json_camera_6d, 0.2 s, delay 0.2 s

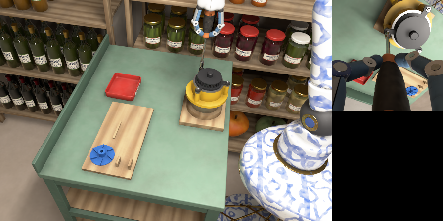R 135 -268 1005, -4 69 72, -17 71 -69, 19, tips 0 -15 146, 17 9 146, -15 9 146. Base. Camera 879, 3 -68 -73
{"arm": {"position": [0.135, -0.268, 1.005], "rotation": [0.985, 0.147, -0.086, -0.165, 0.707, -0.688], "gripper": 0.019, "thumb": [0.000, -0.015, 0.146], "index": [0.017, 0.009, 0.146], "middle": [-0.015, 0.009, 0.146]}, "base": [0.000, 0.000, 0.000]}

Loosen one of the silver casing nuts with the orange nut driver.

{"arm": {"position": [0.138, -0.269, 1.005], "rotation": [0.430, 0.675, -0.600, -0.901, 0.278, -0.333], "gripper": 0.004, "thumb": [0.001, -0.004, 0.140], "index": [-0.010, -0.002, 0.129], "middle": [0.012, 0.001, 0.131]}, "base": [0.000, 0.000, 0.000]}
